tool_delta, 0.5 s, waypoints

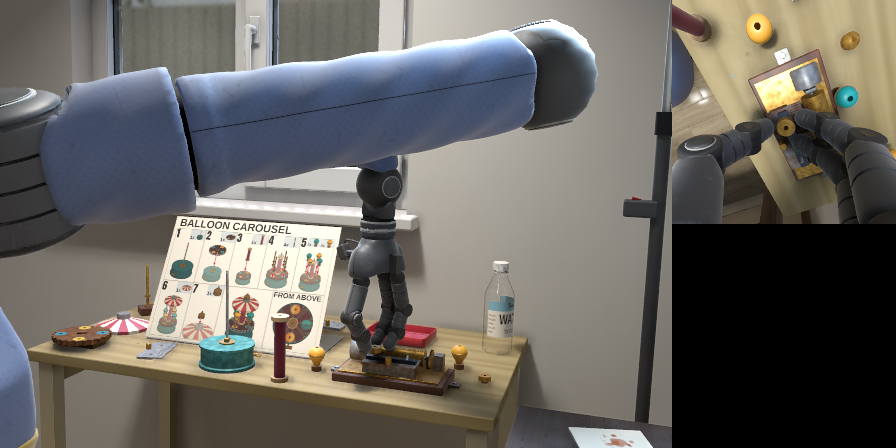R 73 372 1270, 0 100 1, 72 0 70, 21, tips 0 -23 177, 15 21 179, -15 20 178. Camera 446, 0 14 99, 100 -2 0

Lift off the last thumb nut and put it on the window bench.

R500500505500500505479t500503500i500491499m500490500
